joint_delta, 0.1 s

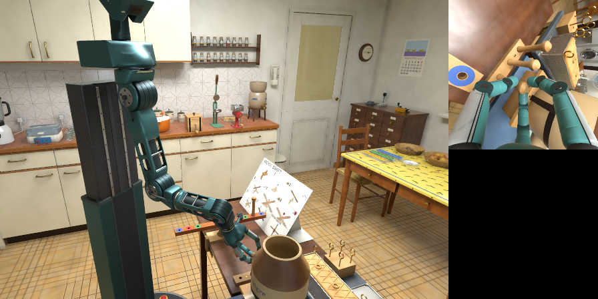R joints 0 5 87 28 -91 15, 504 81 895, 64 21 -74, 73 -48 49, 21, tips 0 -19 153, 15 8 153, -17 10 153. Torso joints 828. Base. Camera 785 -685 1599, -44 83 -34, 88 47 0

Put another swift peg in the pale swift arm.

R500500500500500500484t500505499i496498498m507496497 B500500500
